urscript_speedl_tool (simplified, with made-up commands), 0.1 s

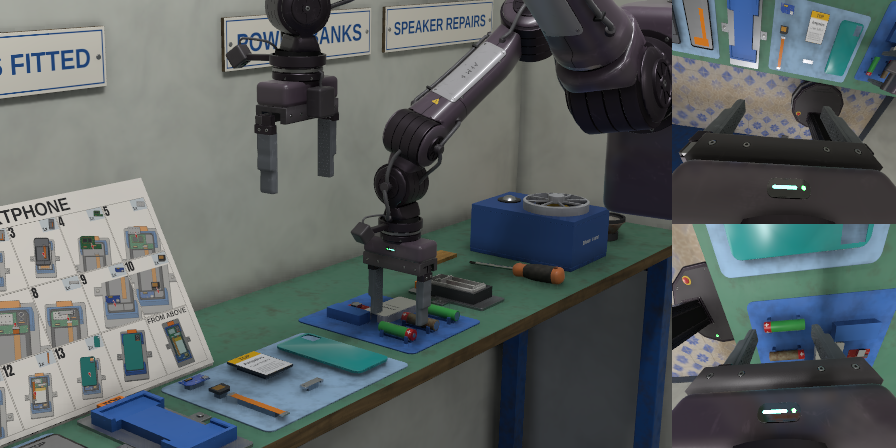R 103 569 1656, 0 100 0, -77 0 64, 78. L -45 287 1358, 0 100 0, 56 0 83, 110. Base. Camera 614, 0 25 97, 100 -1 0

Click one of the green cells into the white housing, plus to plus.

right: speedl(in_tool([0.004, 0.000, 0.036, 0.00, 0.00, 0.00]), a=5)
right: rq_move(74)
left: speedl(in_tool([0.000, 0.000, 0.000, 0.00, 0.00, 0.00]), a=5)
left: rq_move(0)
set_base([0.000, 0.000, 0.00])
